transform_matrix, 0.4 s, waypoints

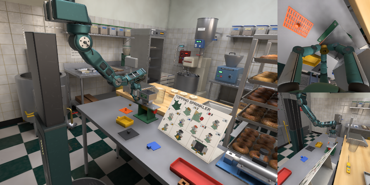R 571 35 146, 4 -14 -99, 22 -96 14, 20, tips 0 -18 150, 17 10 150, -15 9 150. Base. Camera -288 -886 634, 65 69 -32, 74 -67 6
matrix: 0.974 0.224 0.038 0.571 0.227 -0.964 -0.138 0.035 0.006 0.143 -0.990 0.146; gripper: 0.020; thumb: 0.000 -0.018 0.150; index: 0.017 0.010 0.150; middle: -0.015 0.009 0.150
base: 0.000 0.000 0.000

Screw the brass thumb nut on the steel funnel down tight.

matrix: 1.000 -0.011 0.012 0.572 -0.010 -0.990 -0.144 0.035 0.014 0.144 -0.990 0.149; gripper: 0.004; thumb: 0.000 0.006 0.135; index: -0.015 -0.008 0.126; middle: 0.016 -0.010 0.125
